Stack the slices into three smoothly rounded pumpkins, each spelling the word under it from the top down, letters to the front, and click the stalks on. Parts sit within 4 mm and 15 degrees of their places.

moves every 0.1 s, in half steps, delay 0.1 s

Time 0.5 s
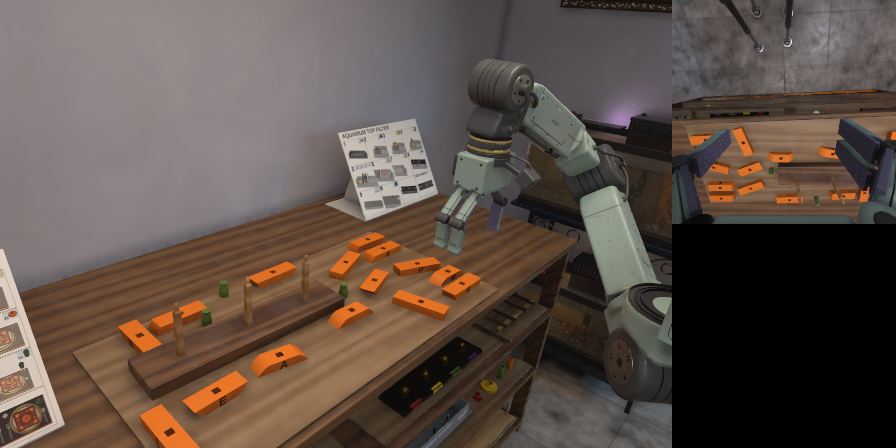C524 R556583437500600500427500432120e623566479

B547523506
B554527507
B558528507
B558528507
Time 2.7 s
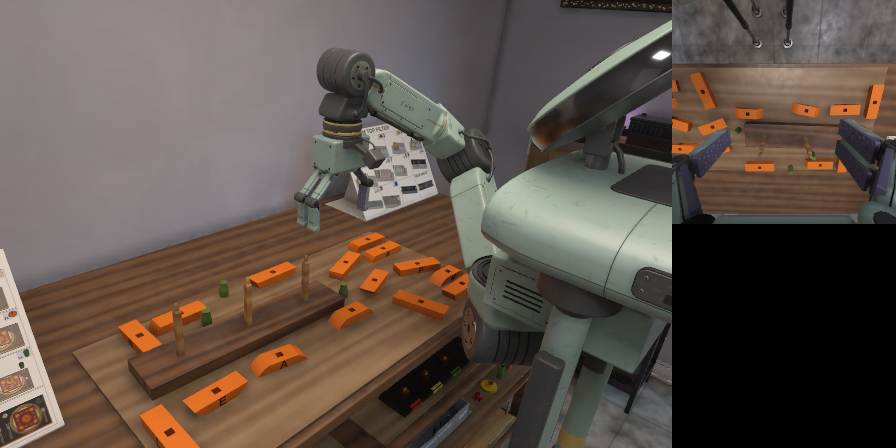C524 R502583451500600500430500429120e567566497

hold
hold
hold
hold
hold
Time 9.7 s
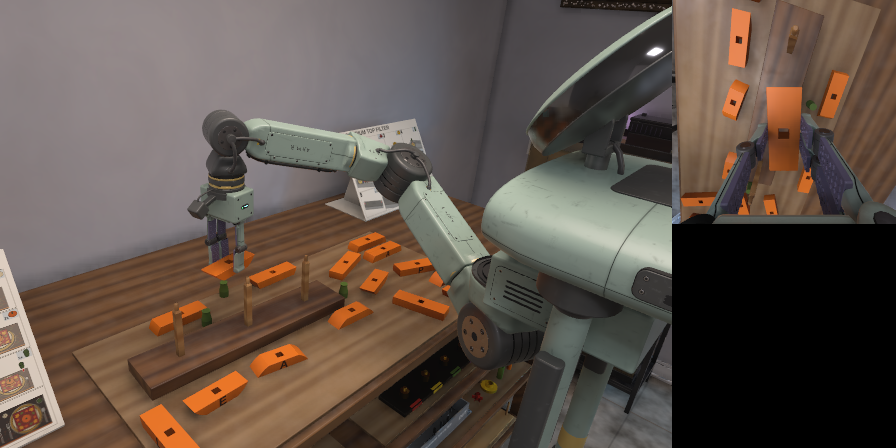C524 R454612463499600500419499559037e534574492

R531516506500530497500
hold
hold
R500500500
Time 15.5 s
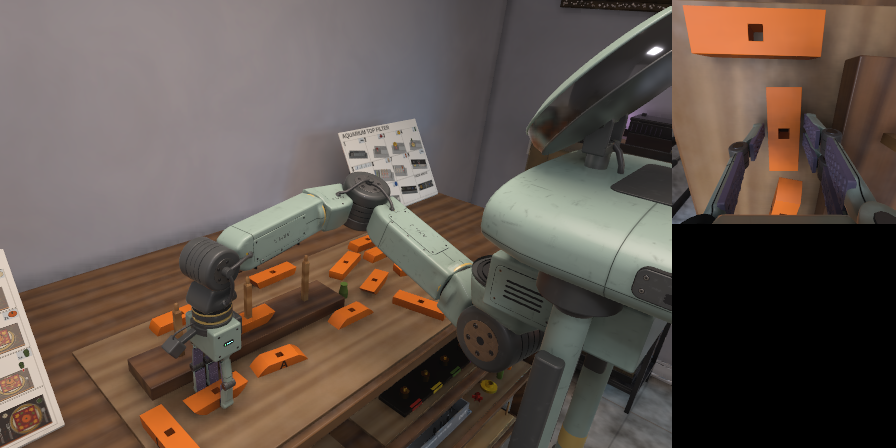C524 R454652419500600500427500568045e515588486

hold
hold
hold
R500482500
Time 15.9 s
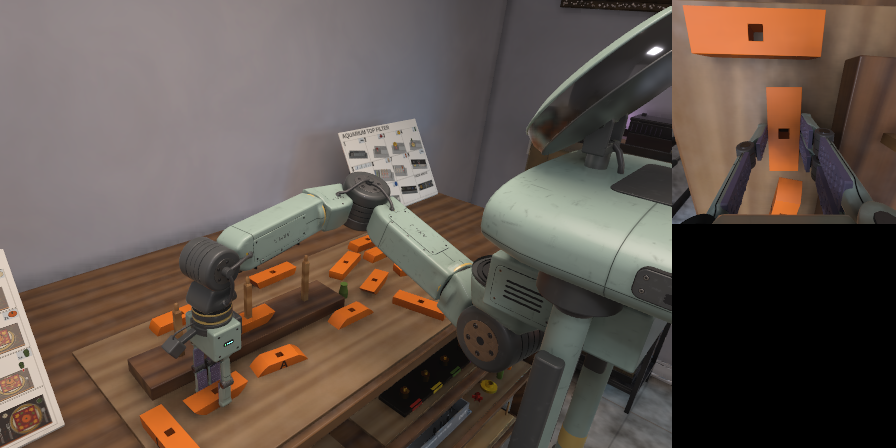C524 R454652419500600500427500568037e515588486

R500454500
R504420510500514500500e514474500
R514396529500538500500e524478510
R523390553499566499500e546466519
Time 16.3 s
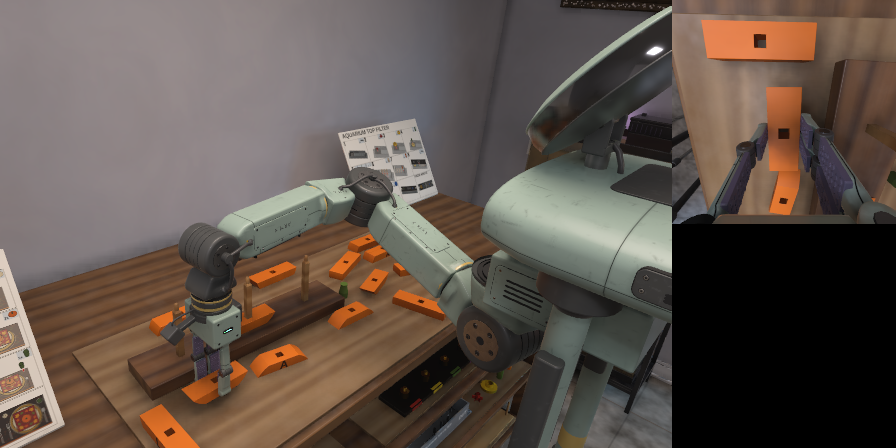C524 R454644420499600500429500571037e516585486

R534400573500592497500e559470529
R541414586501610499500e572468534
R540432587501612499500e577466531
R541444591501616499500e576476529
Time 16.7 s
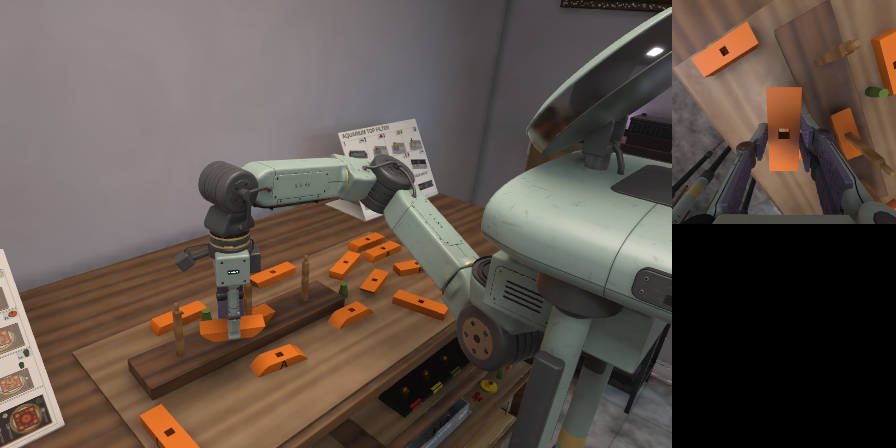C524 R461623433499600500480500598037e528579491

R542452590500616497500e577478525
R541460588499614499500e576482524
R541464591500618500500e575484520
R541470588501616499500e573486515
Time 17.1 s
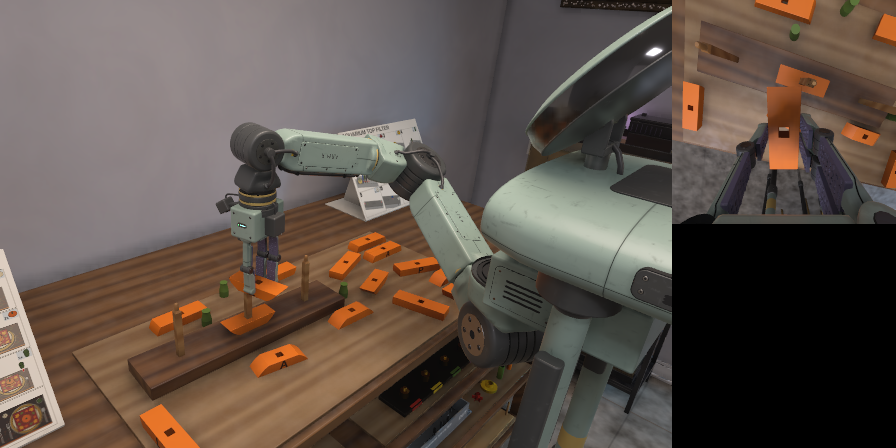C524 R468614449500600500549500587037e544574497

R541476588501614499500e565496515
R541482588501616499500e568492510
R540490587500614500500e566494508
R540498587500612500500e561500508
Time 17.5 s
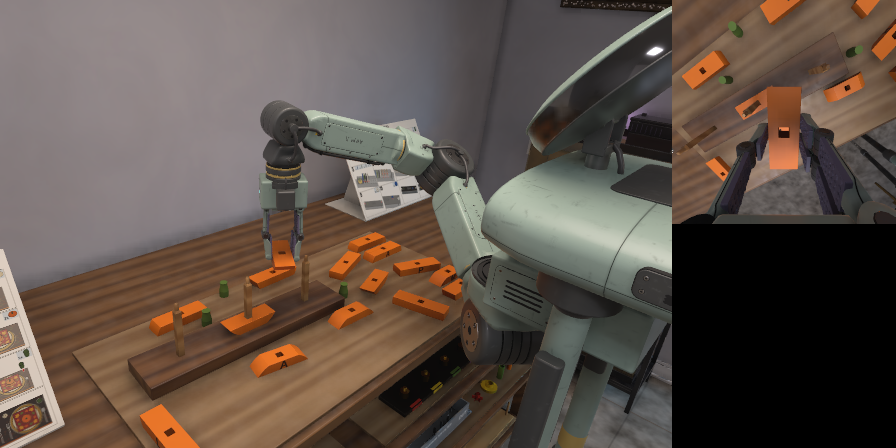C524 R478608469499600500599501513037e559573500

R541510588500614500500e564498505
R534528573500596497500e555494499
R523542553501570499500
R512540527501538499500
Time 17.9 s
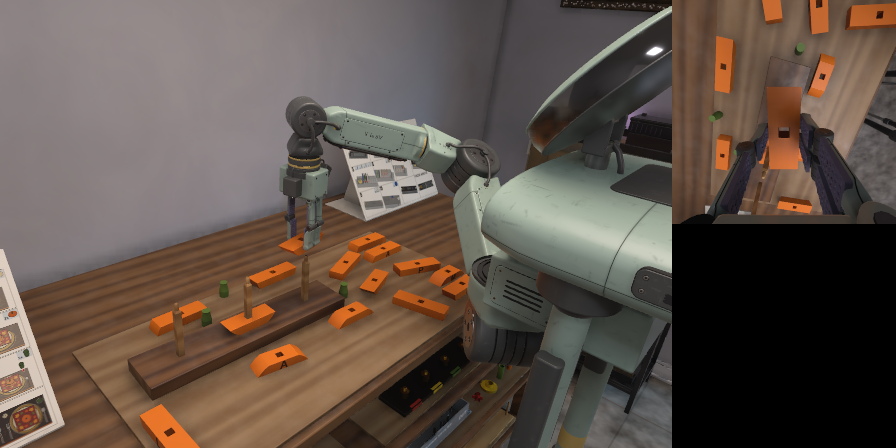C524 R486610487500600499580500440037e572572501

R505522511500516500500
hold
hold
hold
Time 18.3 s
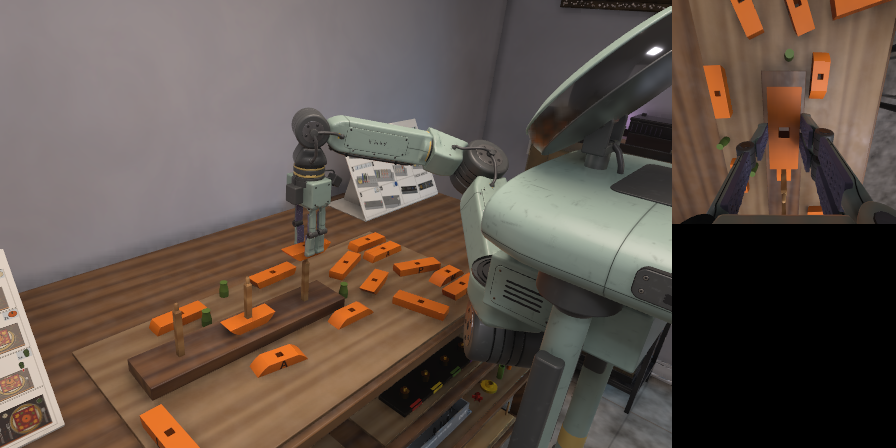C524 R488615490500600500568500427037e575573501

R500514500
R500528500
R500538500
R500544500
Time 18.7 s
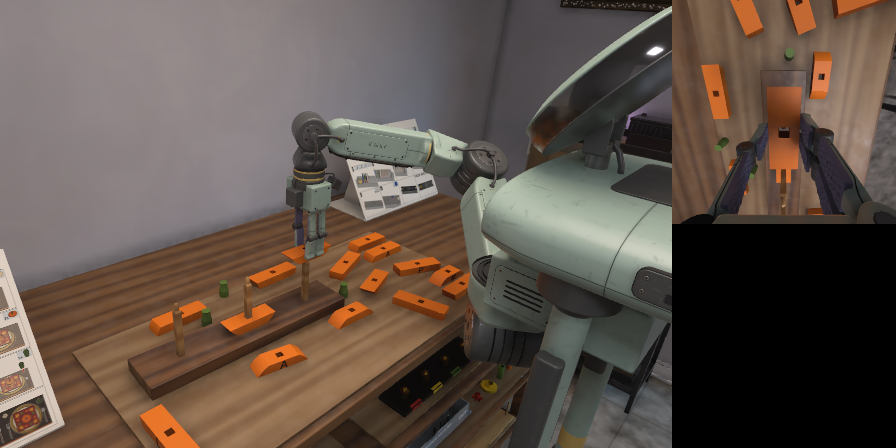C524 R488617490500600500569500427037e576574501

R500560500
R500576500
R500584500e504540518
R500582500
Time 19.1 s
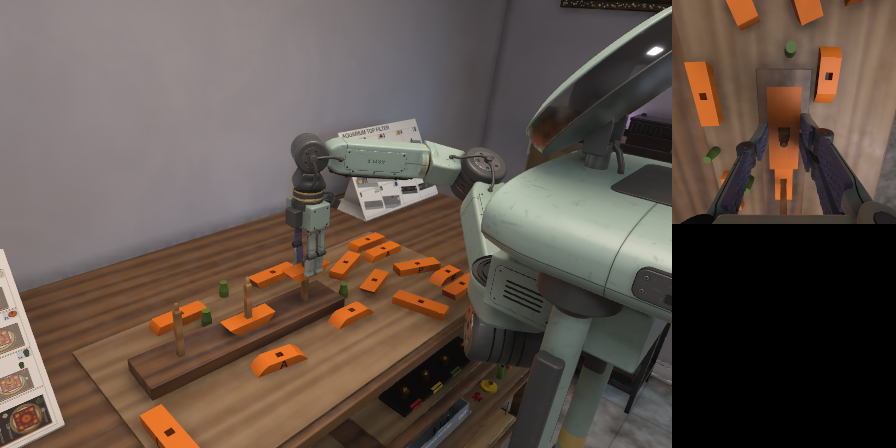C524 R488627490500600500569500427037e576578504

R500566500
R500542500
R500520500
hold
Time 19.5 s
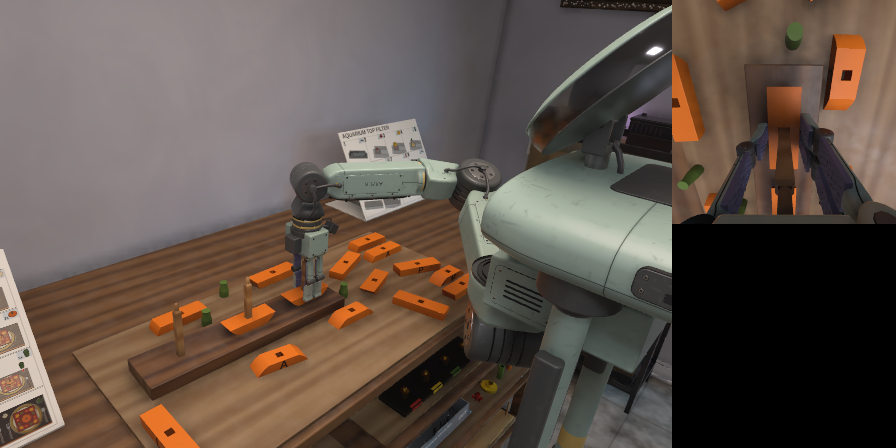C524 R488643490500600500569500427037e576584506

hold
R500500500500500500520
hold
hold
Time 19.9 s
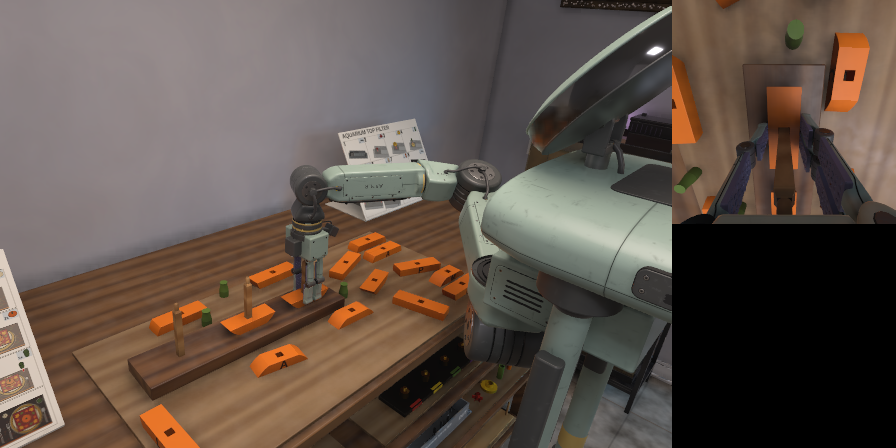C524 R488644490500600500569500427037e576585506

hold
hold
hold
R500494500
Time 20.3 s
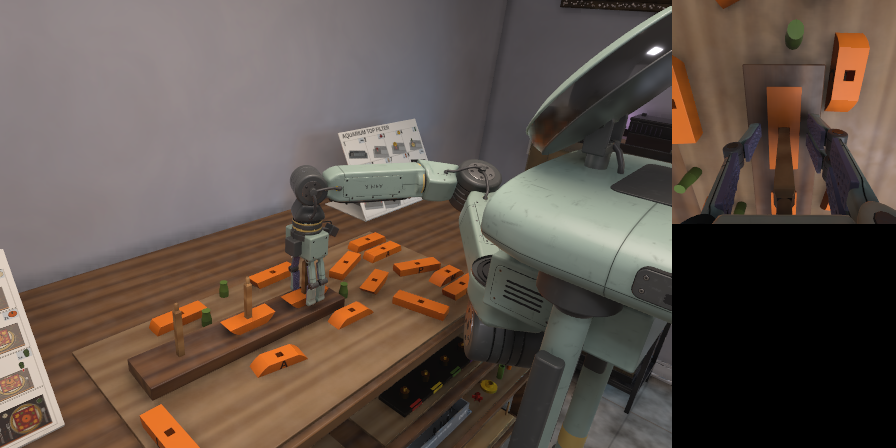C524 R488644490500600500569500427057e577585506

R500468500
R503438503500492500500
R517424512500458500500
R534432523500420500500e528514503
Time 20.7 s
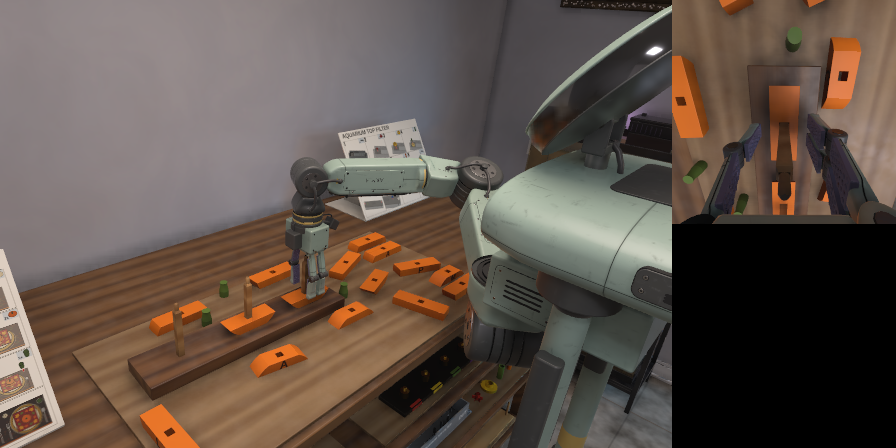C524 R488638490500600500570500429057e577582505

R543456533500396500500
R548480538500384500500
R549496536500380500500
R548502535500384500500e544526502
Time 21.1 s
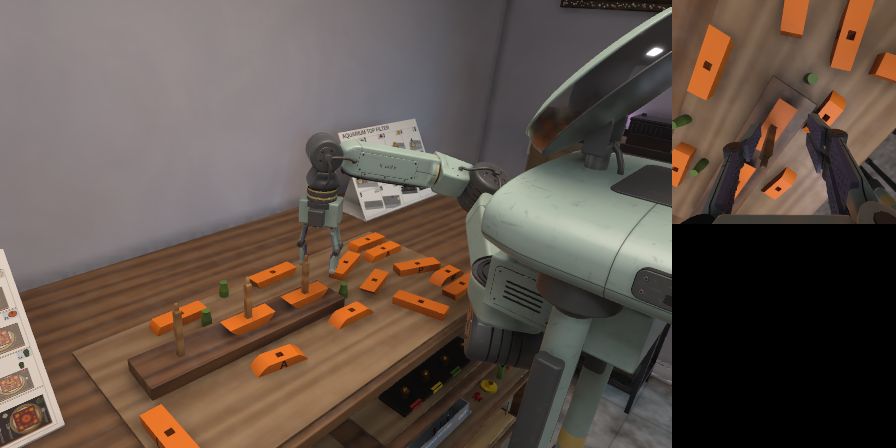C524 R496628496499600500599500487057e583587507

R548508535501386499500e544512496
R548510535501386499500e547502491
R545514535500388500500e547508491
R545516535500386500500e545508489
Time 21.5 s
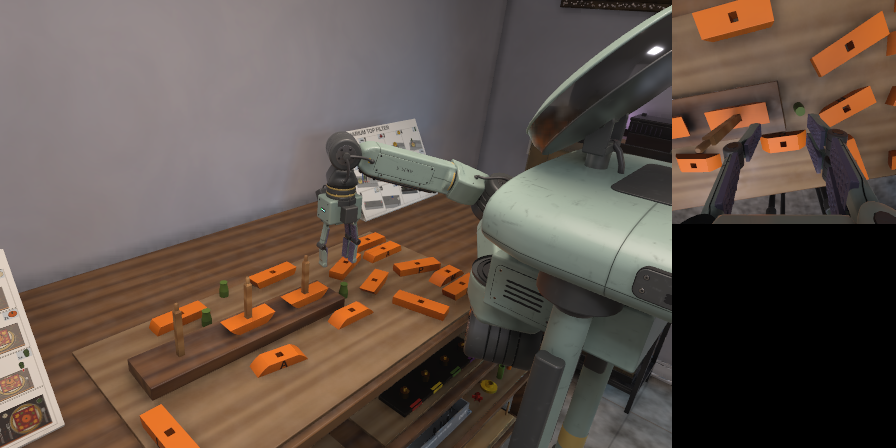C524 R505629503500600500578500563057e593591506

R546518533500386500500e547506488
R546518533501386499500e543512489
R548522535501384499500e545510487
R546526536500384500500e544520488
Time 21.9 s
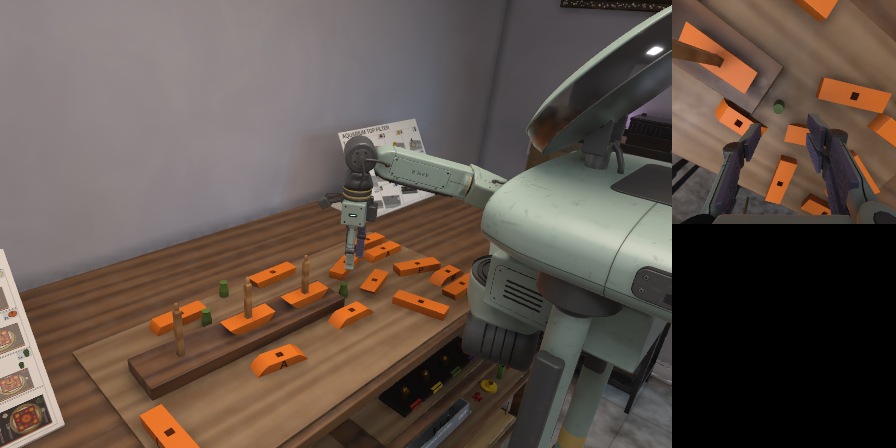C524 R515632510500600500510500600057e602593504

R545528535500386500500e546510484
R545532535500386500500e544490477
R543534530500396500500e541498479
R535538525500416500500e530522491
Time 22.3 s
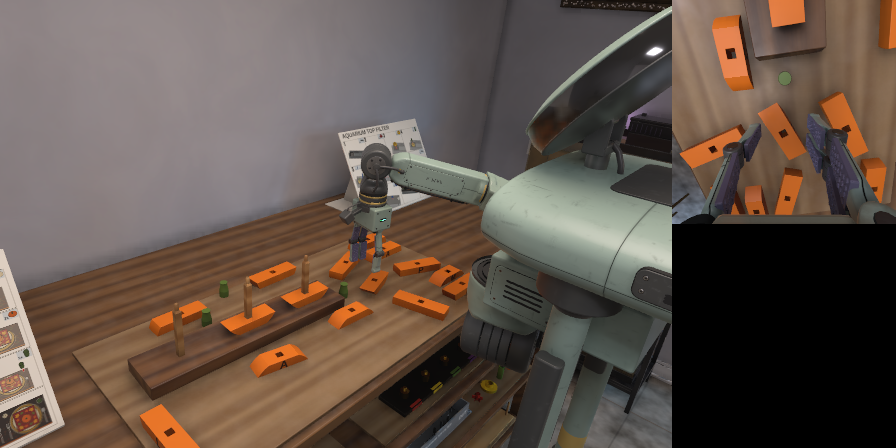C524 R524638517500600500434500575057e611595501

R520530514500446500500
R508516509501474499500
hold
hold
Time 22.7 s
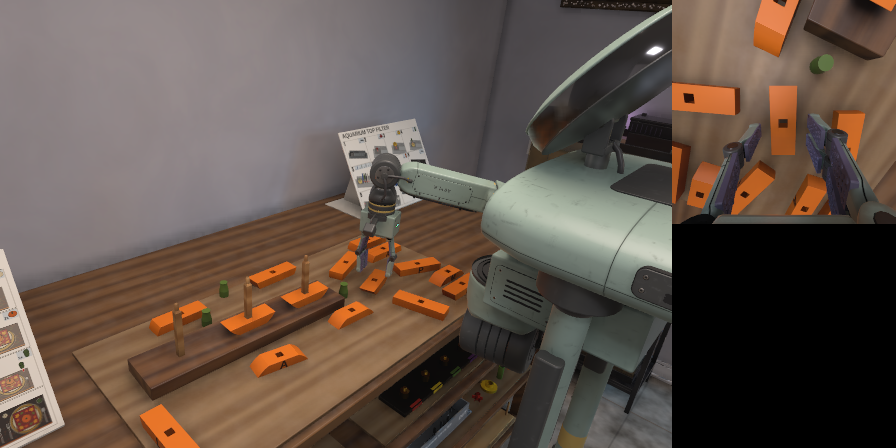C524 R529644521500600500409500541057e616599499

R500500500500500500500
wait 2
R501516499
R501534499
R500544500
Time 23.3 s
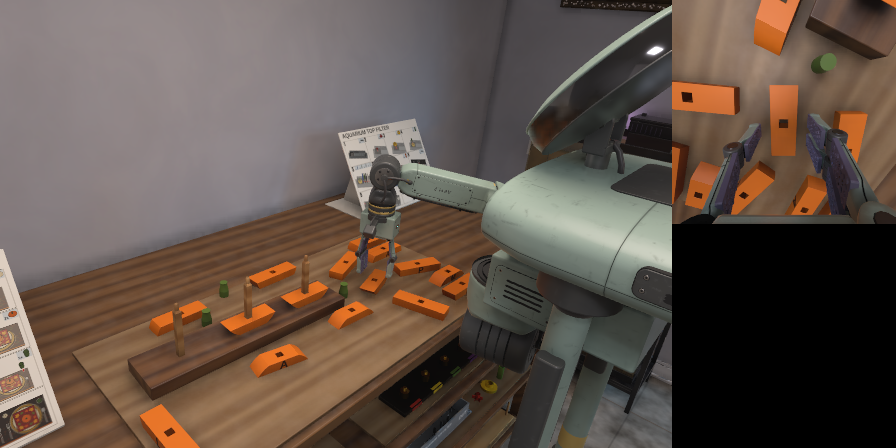C524 R529646521500600500409500541057e616599499

R499536501
R500522500
hold
hold
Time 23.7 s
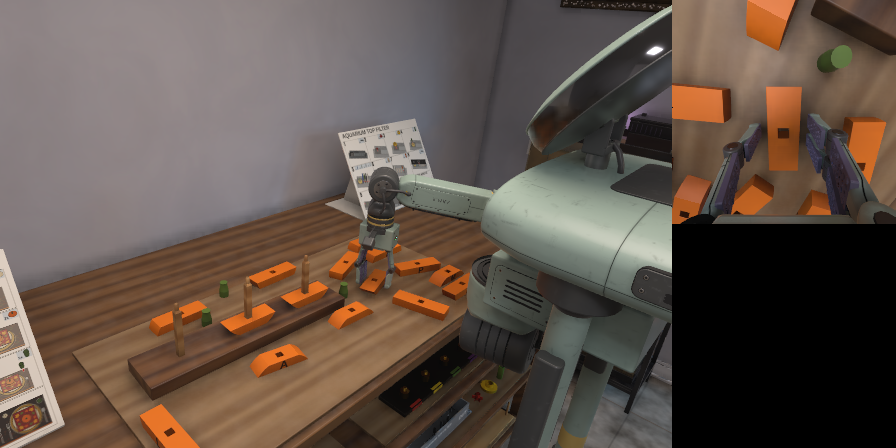C524 R529652521500600500409500541057e616603500

hold
R500500500500500500470
hold
hold
hold
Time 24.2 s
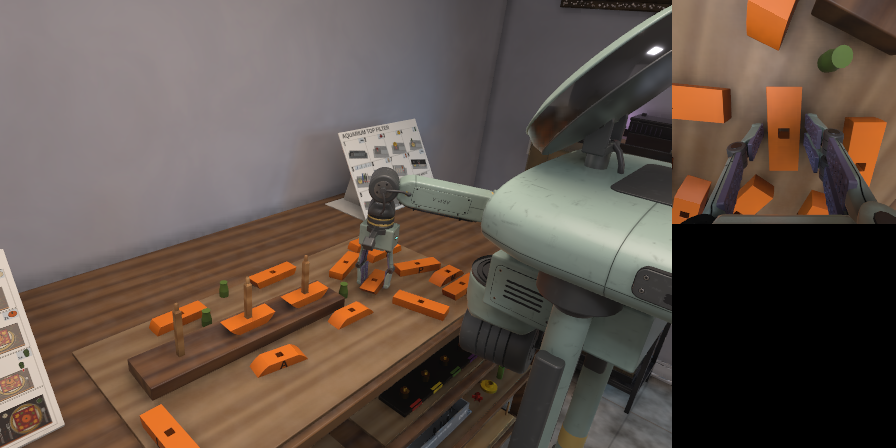C524 R529652521500600500409500541048e617603500

hold
hold
hold
hold
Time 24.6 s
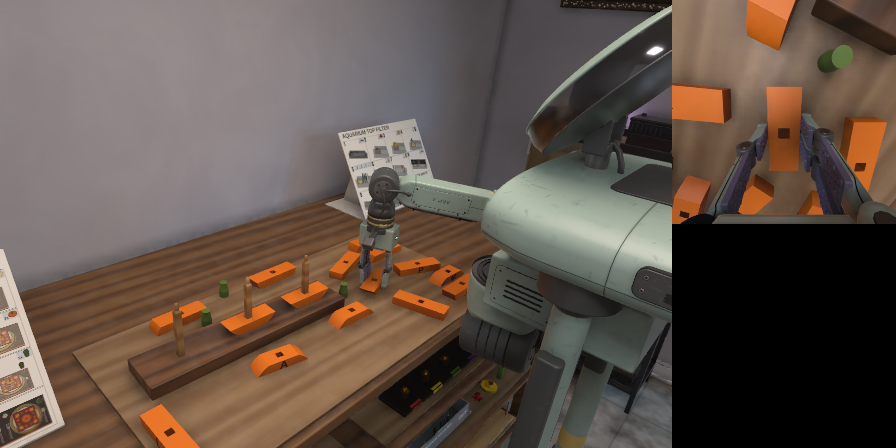C524 R529652521500600500409500541037e617603500

R500484500
R499454499
R490420493e487448496
R476396478500502500500e475410488
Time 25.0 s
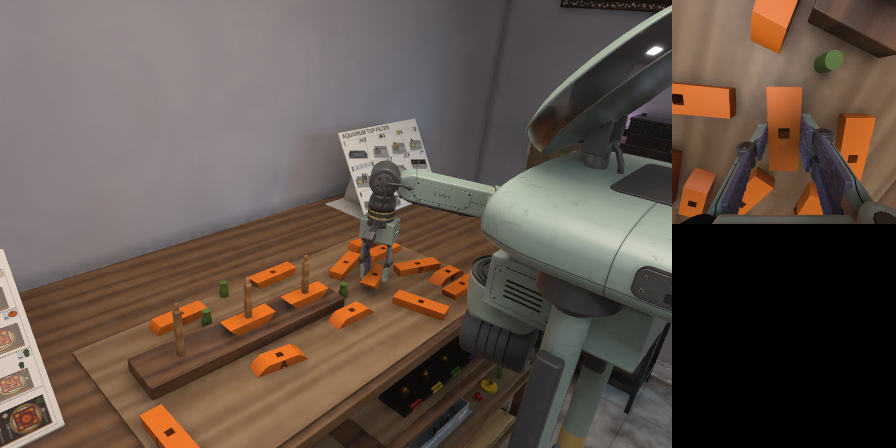C524 R529648521500600500409500541037e616601499

R457392461500506500500e461408491
R436400445500508500500e442426501
R422416434500508500500e426452513
R413430425500510500500
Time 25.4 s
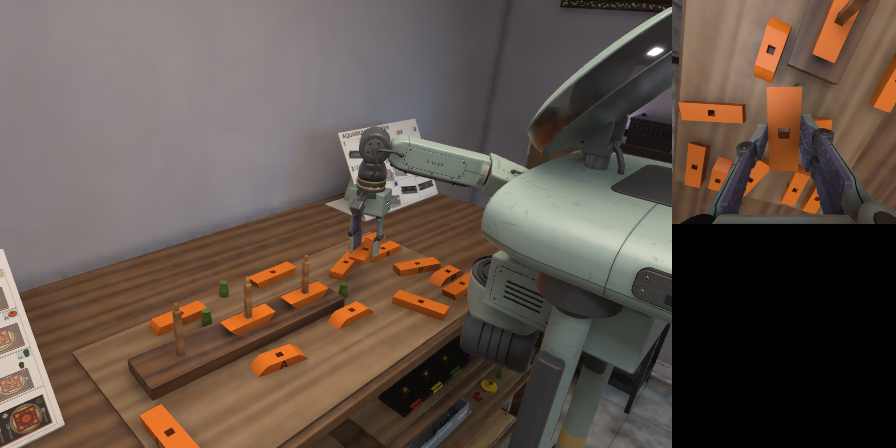C524 R521628514500600500410500544037e609585498

R411444422500510500500
R407452418499512501500
R404458418499512501500e400468503
R401462415499512501500e385492511
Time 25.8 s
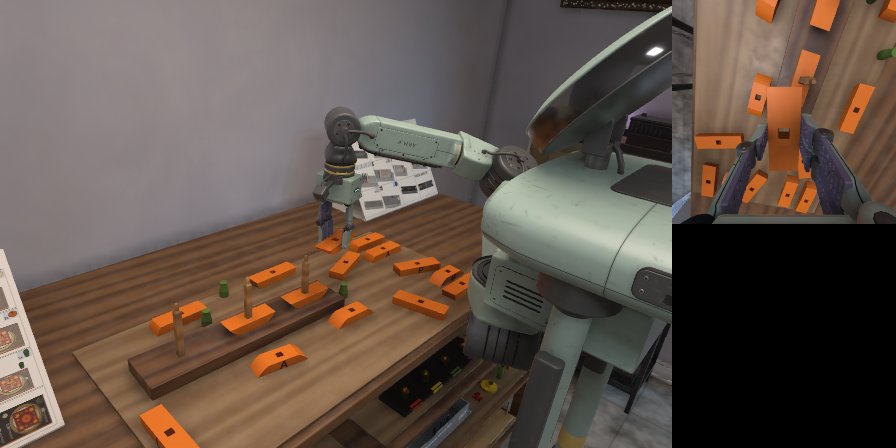C524 R500614496500600500414500552037e591575500

R401470415500510500500e384494504
R400474414500510500500e380494497
R402478414499512501500e381496487
R401482412499512501500e384492476
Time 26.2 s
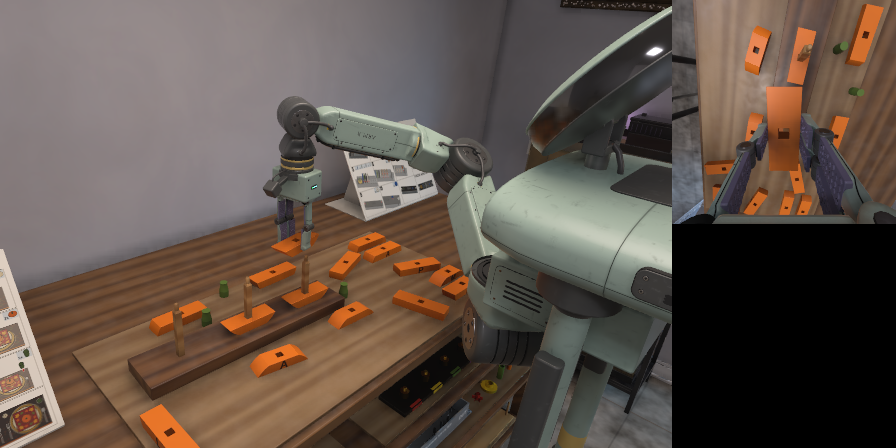C524 R482608481501600500418501557037e567572500

R400488414501512501500e380502468
R398492412501512501500e379508461
R400500414500512503500
R400504414500512503500
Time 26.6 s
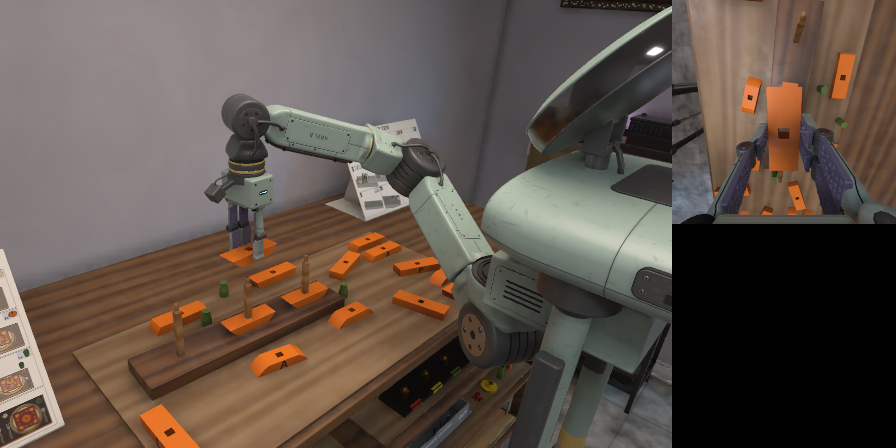C524 R462605463501600500423501564037e541572494

R401512415500510503500
R402524416500510503500
R416538431500510503500
R443546452
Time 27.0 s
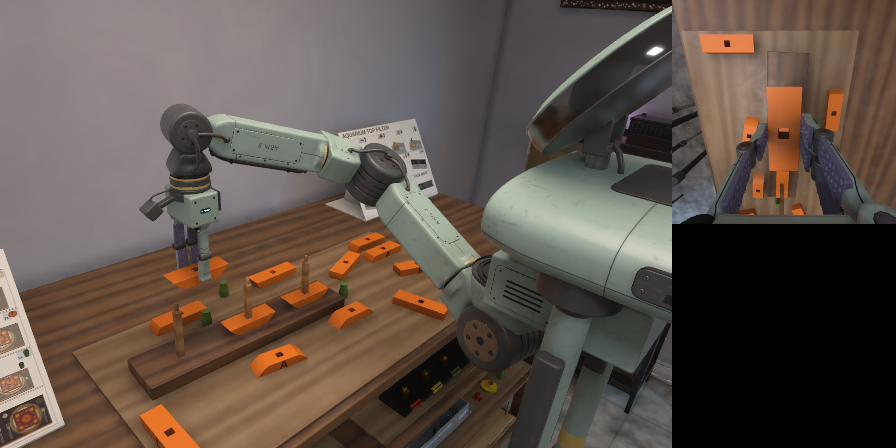C524 R439608443501600500429501571037e520572481

R469540477501504501500
R489522494
R497508500
hold
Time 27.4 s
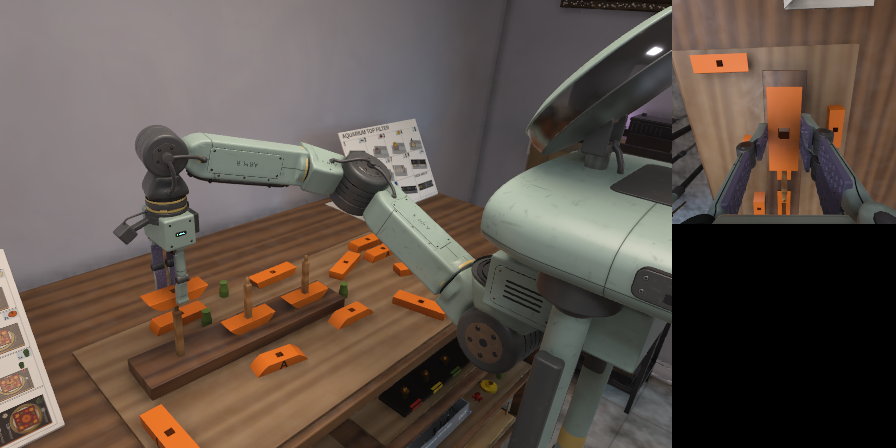C524 R433615438500600501431500573037e512575476

hold
R500514503
R500530503
R500540503
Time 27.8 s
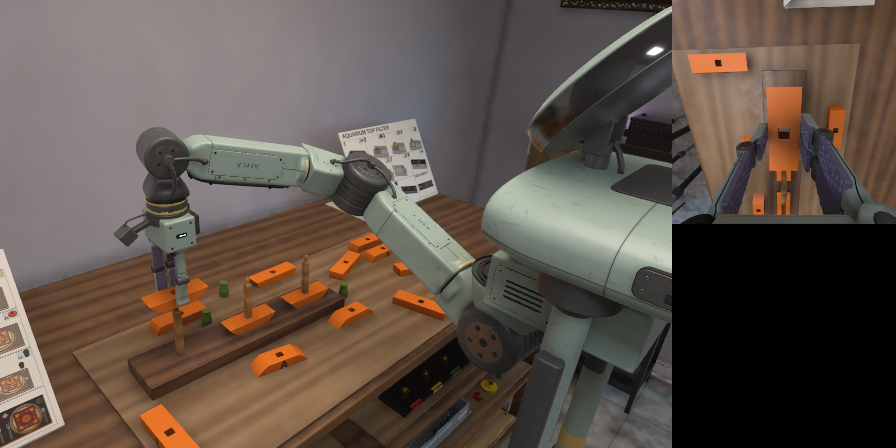C524 R433616438500600500431500573037e512576476

R500542500
R500554500
R500572500
R500586500
